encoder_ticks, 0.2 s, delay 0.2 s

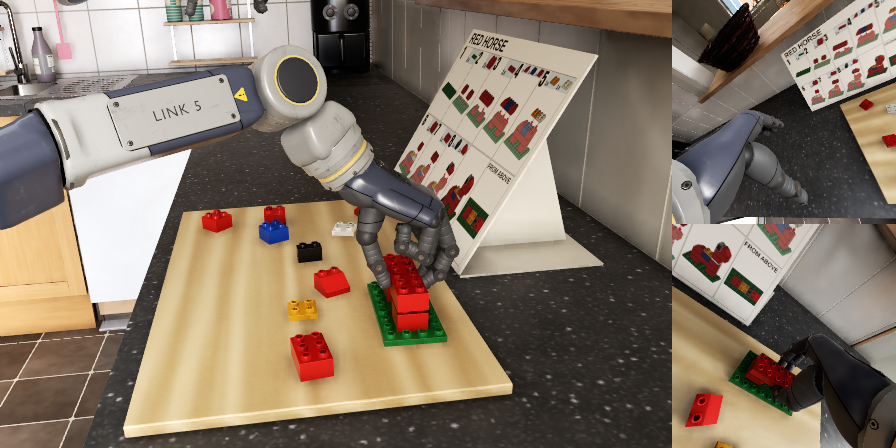R joints 65 60 -81 84 38 -62 36, 574 -380 959, 3 0 -100, 96 -29 3, 25, tips 15 27 124, 23 68 125, 6 68 124, -10 43 56, -22 42 51. L joints 37 92 -60 96 64 -98 51, 535 147 1219, 0 0 -100, -100 0 0, 96, tips 15 12 123, 21 -106 124, 4 -106 125, -13 -107 122, -28 -104 102. Torso joints 660. Base. Camera 286 -906 1253, 35 86 -36, 92 -39 -3
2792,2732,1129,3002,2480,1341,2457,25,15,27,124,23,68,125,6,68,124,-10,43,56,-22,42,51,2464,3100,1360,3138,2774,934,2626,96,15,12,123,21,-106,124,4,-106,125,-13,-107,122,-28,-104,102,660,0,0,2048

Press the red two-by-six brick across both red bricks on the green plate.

2785,2713,1119,2975,2466,1364,2453,10,19,59,111,21,50,119,6,52,119,-11,43,56,-22,42,51,2459,3100,1357,3129,2772,937,2623,96,15,12,123,21,-106,124,4,-106,125,-13,-107,122,-28,-104,102,659,0,0,2048
